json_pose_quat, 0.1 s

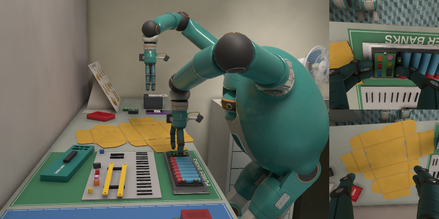R 465 -130 210, 0 0 -100, 0 100 0, 126, tips 0 -75 146, 12 74 147, -12 74 147. L 384 205 27, 0 4 -100, 1 100 4, 45, tips 0 32 130, 12 -30 131, -12 -30 131. Base. Camera 538 1155 386, -11 -97 -22, -99 10 3
{"right": {"position": [0.465, -0.130, 0.210], "rotation": [0.001, 0.000, 1.000, 0.000], "gripper": 0.126, "thumb": [0.000, -0.075, 0.146], "index": [0.012, 0.074, 0.147], "middle": [-0.012, 0.074, 0.147]}, "left": {"position": [0.384, 0.205, 0.027], "rotation": [0.001, 0.006, 1.000, 0.018], "gripper": 0.045, "thumb": [0.000, 0.032, 0.130], "index": [0.012, -0.030, 0.131], "middle": [-0.012, -0.030, 0.131]}, "base": [0.000, 0.000, 0.000]}

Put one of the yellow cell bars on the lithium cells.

{"left": {"position": [0.384, 0.205, 0.029], "rotation": [0.001, 0.006, 1.000, 0.017], "gripper": 0.044, "thumb": [0.000, 0.031, 0.130]}}
